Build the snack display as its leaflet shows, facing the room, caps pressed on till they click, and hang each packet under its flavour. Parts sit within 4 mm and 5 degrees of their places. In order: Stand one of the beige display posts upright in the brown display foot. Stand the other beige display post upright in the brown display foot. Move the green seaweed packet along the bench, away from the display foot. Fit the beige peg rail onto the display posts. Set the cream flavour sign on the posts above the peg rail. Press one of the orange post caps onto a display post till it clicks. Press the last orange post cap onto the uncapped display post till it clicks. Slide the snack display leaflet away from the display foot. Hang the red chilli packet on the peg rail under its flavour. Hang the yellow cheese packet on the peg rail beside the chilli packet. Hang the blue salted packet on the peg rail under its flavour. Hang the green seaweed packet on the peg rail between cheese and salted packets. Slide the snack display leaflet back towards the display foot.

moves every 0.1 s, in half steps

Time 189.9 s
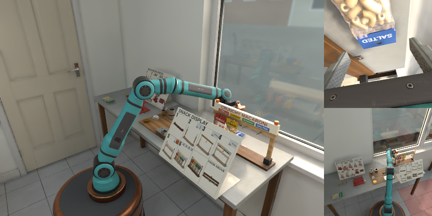C525 R619683557533582453582500557098

hold
hold
hold
hold
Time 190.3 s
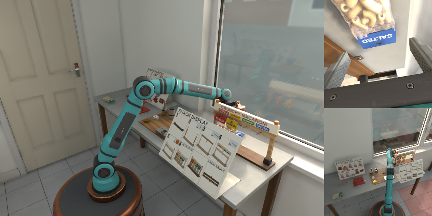C525 R619683557533582453582500557098

hold
hold
hold
hold
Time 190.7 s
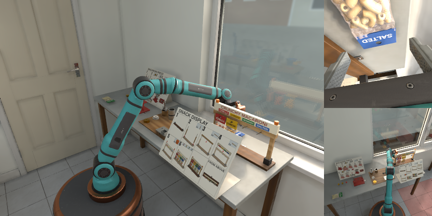C525 R619683557533582453582500557098

hold
hold
hold
hold
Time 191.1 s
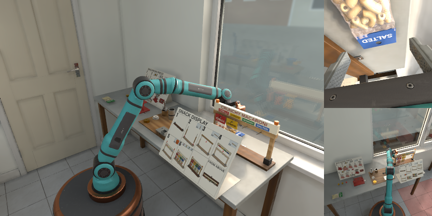C525 R619683557533582453582500557098

hold
hold
hold
hold
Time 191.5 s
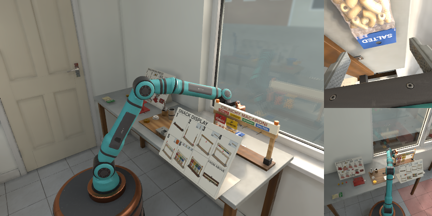C525 R619683557533582453582500557098

hold
hold
hold
hold
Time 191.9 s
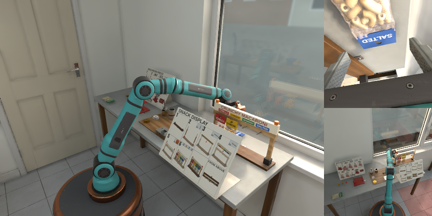C525 R619683557533582453582500557098

hold
hold
hold
hold
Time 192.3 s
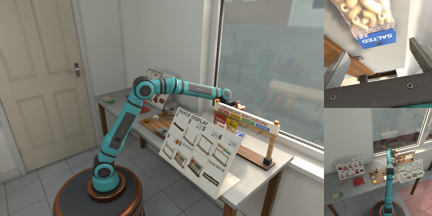C525 R619683557533582453582500557098

hold
hold
hold
hold
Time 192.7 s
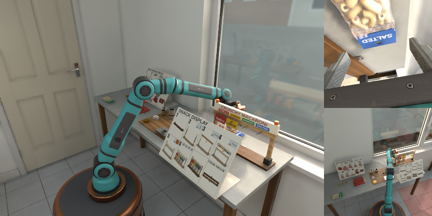C525 R619683557533582453582500557098

hold
R501510496500498500500
R501526491
R504538488
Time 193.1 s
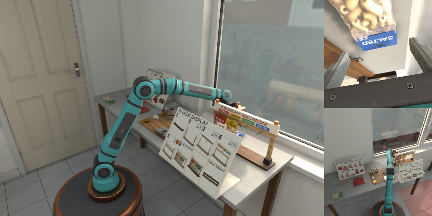C525 R619686556533582453582500558098

R505540489
R505534489
R504530491
R502520494
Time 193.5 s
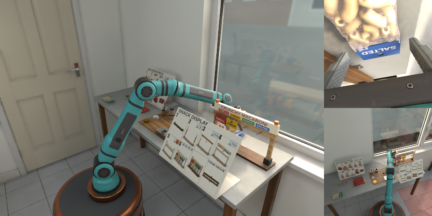C525 R620692554533582453581500558098

hold
hold
hold
hold
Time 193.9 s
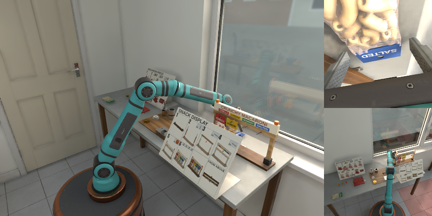C525 R620693554533582453581500558098

R498498499500500500469
hold
hold
hold
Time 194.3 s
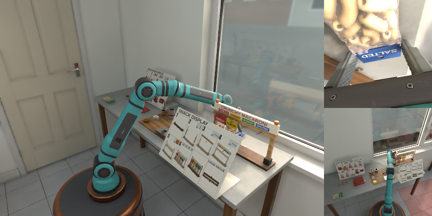C525 R620693554533582453581500558073

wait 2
R497496500500500497493
hold
R499494502500498500500
R498480503499494504500
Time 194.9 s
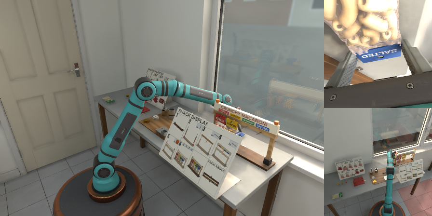C525 R620693554534582453581500559073

R498462506497486510500
R497440518495472516500
R497424533493456522500
R495416547492444522500
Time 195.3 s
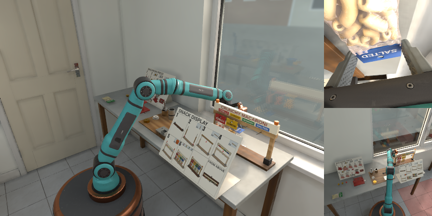C525 R620684557533584456570509571073

R492412558492436520500
R487414560492432515500
R485418559492430513500
R483428555492430510500
